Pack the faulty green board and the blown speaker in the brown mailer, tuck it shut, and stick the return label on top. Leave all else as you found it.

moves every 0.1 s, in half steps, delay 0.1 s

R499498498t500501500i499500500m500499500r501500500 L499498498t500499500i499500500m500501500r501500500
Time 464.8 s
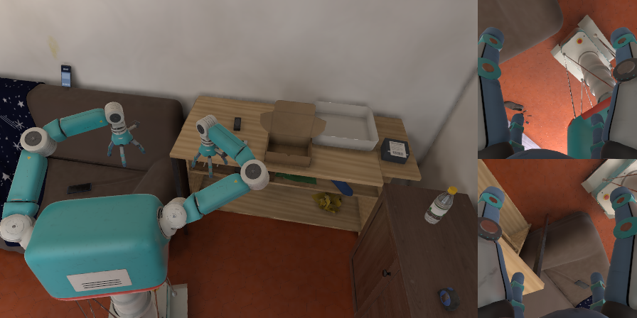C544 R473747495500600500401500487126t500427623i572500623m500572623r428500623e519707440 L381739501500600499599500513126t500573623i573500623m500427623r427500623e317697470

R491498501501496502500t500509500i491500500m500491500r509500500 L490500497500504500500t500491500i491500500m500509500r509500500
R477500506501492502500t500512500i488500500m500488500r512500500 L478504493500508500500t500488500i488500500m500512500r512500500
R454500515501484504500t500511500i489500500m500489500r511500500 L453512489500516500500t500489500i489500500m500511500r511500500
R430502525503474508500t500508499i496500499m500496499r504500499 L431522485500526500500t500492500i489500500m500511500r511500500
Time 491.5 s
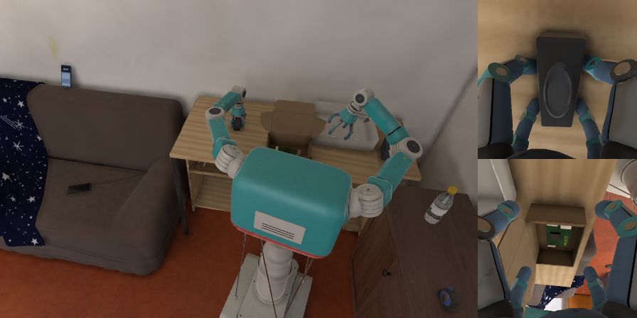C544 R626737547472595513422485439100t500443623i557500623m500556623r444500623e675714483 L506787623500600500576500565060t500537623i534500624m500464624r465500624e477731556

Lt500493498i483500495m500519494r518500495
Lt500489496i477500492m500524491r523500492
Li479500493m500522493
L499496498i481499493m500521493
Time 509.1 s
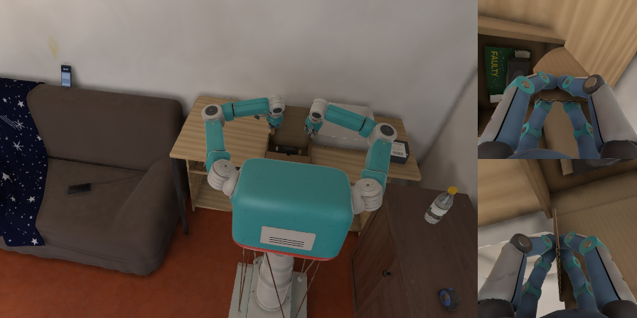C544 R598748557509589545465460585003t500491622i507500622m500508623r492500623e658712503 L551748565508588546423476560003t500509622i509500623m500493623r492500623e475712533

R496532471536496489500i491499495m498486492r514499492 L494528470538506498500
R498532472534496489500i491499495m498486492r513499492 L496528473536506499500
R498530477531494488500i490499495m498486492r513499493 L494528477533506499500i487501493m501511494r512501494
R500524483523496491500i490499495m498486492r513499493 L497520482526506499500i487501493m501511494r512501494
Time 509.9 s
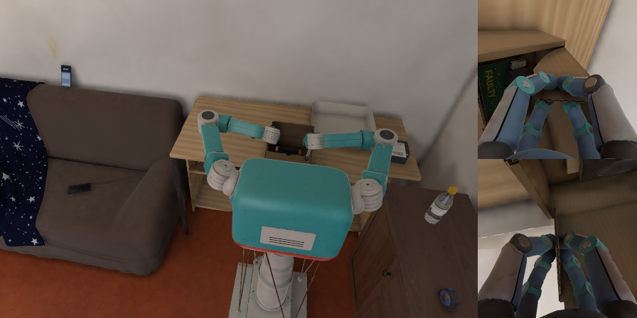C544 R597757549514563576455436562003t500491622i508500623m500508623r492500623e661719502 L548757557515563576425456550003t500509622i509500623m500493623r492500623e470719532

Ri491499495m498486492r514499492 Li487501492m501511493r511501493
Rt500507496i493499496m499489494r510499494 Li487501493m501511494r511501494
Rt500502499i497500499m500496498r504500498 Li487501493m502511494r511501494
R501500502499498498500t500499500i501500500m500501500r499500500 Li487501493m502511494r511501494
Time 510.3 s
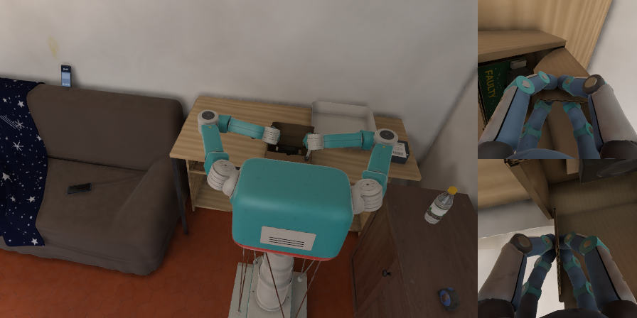C544 R597757549514563576455435561003t500491622i508500622m500508623r492500623e661719502 L548757557515563576425456550003t500509622i509500623m500493623r492500623e470719532

R504500499498496494500t500498500i502500500m500502500r498500500 Li487501493m502511494r511501494
R506500498498492487500t500497500i504500500m500503500r497500500 Lt500492495i487501492m502511494r512501493
R509498499497488482500t500496500i504500500m500504500r496500500 Li487501492m502511494r512501493
R508498497496486481500t500487500i513500500m500514499r486500499 Li487501492m502511494r511502493
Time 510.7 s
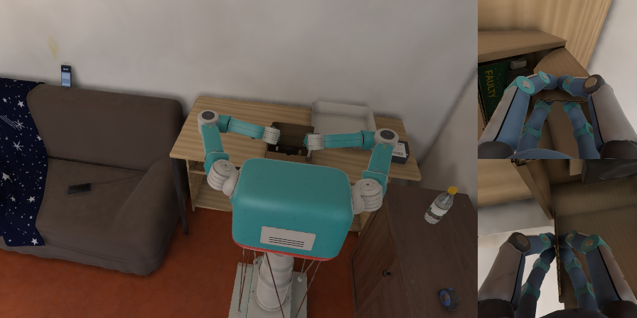C544 R597758548514563576450438561008t500489623i510500623m500510623r489500623e661718502 L548757557515563576425456550003t500509622i509500623m500493623r492500623e470719532

R507496495497488485500t500485500m500512500r485500499 Li487501493m502511494r511502494
R503492490498492490500t500486500r490500500 Li487502493m502511494r511502494
R499482481t500495500r496500500e499482498 Li487502493m502511494r512502493
R495474469t500502500m500501500e494476499 Li487502493m502511494r512502493
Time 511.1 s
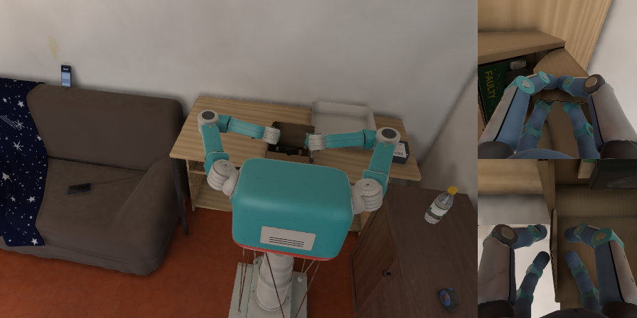C544 R598757547515563576438446557034t500474623i521500623m500521623r477500623e662715501 L549757557515563576426456551003t500509622i509500623m500493623r492500623e470719532

R491466460498498501500t500505500r501500500 Li487502493m502511494r512502493
R485456454497496502500 Li487502493m502511494r512502493
R473448451491490504500 Li487502492m502511494r512502493
R457440450482484505500 Li487502492m502511494r512502493
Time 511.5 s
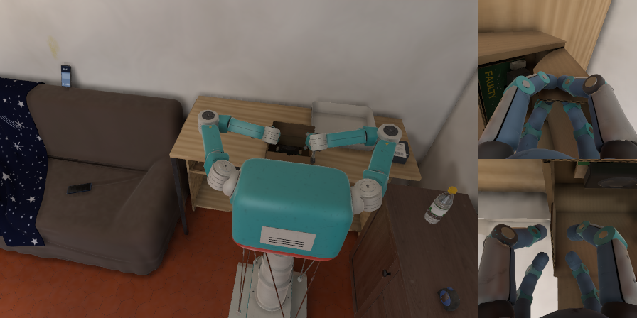C544 R596750540513564576438446557032t500477623i523500623m500522623r477500623e661710500 L549757557515563576426456551003t500509622i509500623m500493623r492500623e470719532

R449432455474478508500 Li487502492m502511494r512502493
R447428466469474512500 Li487502493m502511494r512502493
R455422495466470514500 Li487502493m502511494r512502493
R462418526464468515500 Li487502493m502511494r512502493
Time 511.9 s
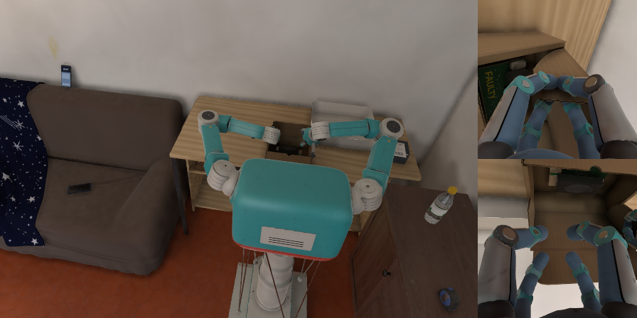C544 R586737530498577564432452556032t500477623i523500623m500522623r477500623e659702500 L549757557515563576426456551003t500509622i509500622m500493623r492500623e470719533

R472416551463468514500 Li487502492m502511494r512502493
R476422563463466514500 Li487502492m502511494r512502493
R471444570464466515500 Li487502492m502511494r512502493
R465478571464468515500 Li487502493m502511495r512502494
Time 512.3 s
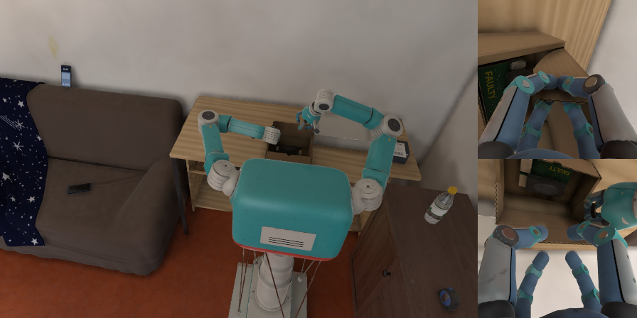C544 R578720539476590537424459551032t500477623i523500623m500522623r477500623e655700501 L549757557515563576426456551003t500509622i509500622m500493623r492500623e470719533

R458514569466470514500 Li487502493m502511495r512502494
R455540561472472512500 Li487502493m502511494r512502493
R465540547480480509500 Li487502493m502511494r512502493
R476528532487488506500 Li487502493m502511494r512502493
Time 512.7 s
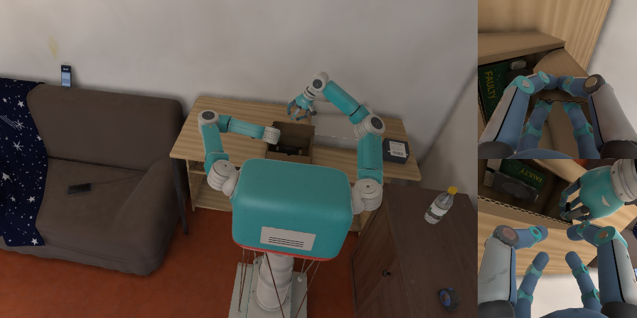C544 R569722553461592507418462542032t500477623i523500623m500522623r477500623e640704507 L549757557515563576426456551002t500509622i509500623m500493623r492500623e470719532

R489512515495494503500 Li487502493m502510494r512502493
Li487502493m502510494r512502493
Li487502493m502510494r512502493
Li487502493m502510494r511502493
